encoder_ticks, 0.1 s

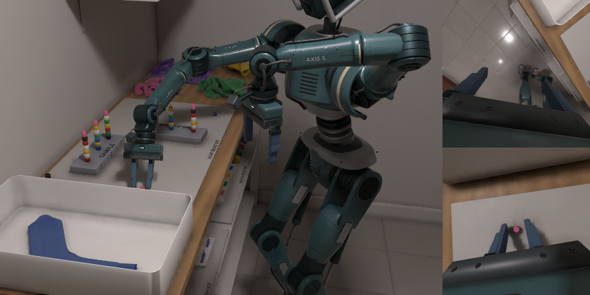R joints 84 14 -105 55 -72 45 -27, 635 -24 38, 25 44 -86, 87 -50 0, 33. L joints -28 131 33 103 125 -80 32, 428 311 278, 0 0 -100, 0 -100 0, 110. Torso joints 429. Base. Camera 942 1213 805, -37 -81 -46, -91 41 1
2999,2211,852,2674,1230,2557,1746,33,1726,3544,2425,3219,3465,1133,2410,110,429,0,0,2048

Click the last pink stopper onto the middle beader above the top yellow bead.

2989,2207,852,2665,1229,2551,1740,7,1726,3543,2425,3219,3465,1133,2410,110,429,0,0,2048
